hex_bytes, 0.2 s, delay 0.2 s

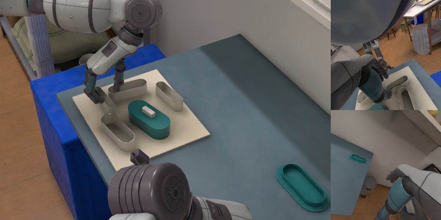R 89 771 463, 0 100 0, 98 0 19, 119, tips 21 -14 152, 30 130 154, 6 130 155. L -160 940 1076, 0 100 1, 83 -1 56, 36, tips 21 -30 153, 30 -86 155, 6 -86 155. Base. Camera 1025, 0 69 73, 100 0 0

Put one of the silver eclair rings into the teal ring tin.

8008008008008008000008008008008008008008008008008048068B0800800800B22800800800800800800800800800800800800
